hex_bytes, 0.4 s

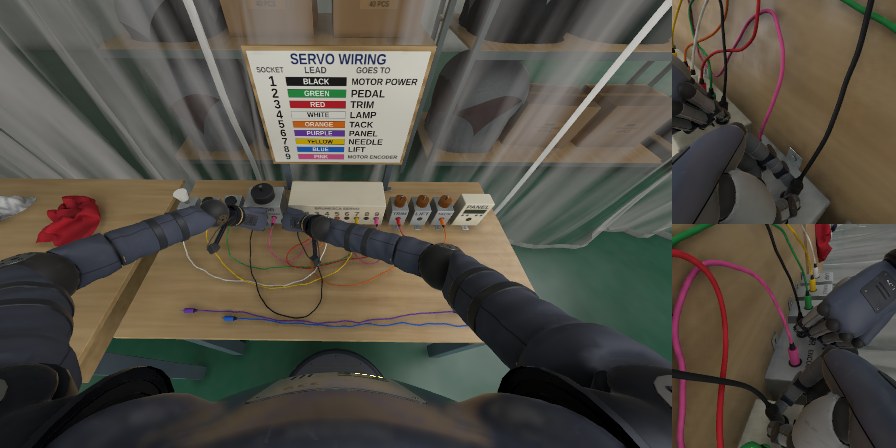R -141 654 484, -1 71 70, -100 -6 5, 1, tips 14 34 124, 16 56 126, 7 45 63, -10 43 57, -22 41 51. L -291 651 484, -30 69 66, -91 -42 3, 0, tips 15 -36 124, 18 -58 125, 7 -45 63, -10 -43 56, -22 -42 51. Base. Head 0 54. Camera 699, 0 81 59, 100 0 0

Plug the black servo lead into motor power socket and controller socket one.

7D97E783F8118037FBFFF8008008008008008008008008008008008008008008007C97FD822800800800FFF800800800800800800800800800800800800800800800800800800800800
